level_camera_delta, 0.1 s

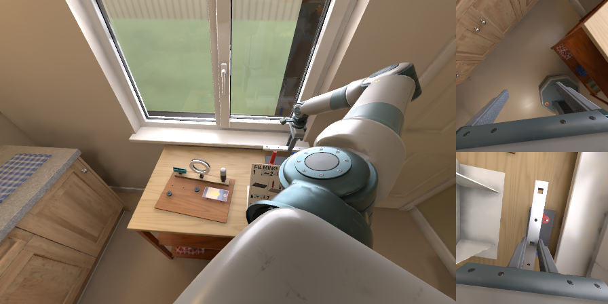R 352 685 673, 0 100 0, 7 0 100, 28. L -529 617 -82, 0 100 0, 63 0 78, 128. Base. Head -51 47. Camera 1673, 0 73 68, 100 0 0

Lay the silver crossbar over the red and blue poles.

R500500504500500500472 L500500500500500500500 B500500500 E500500
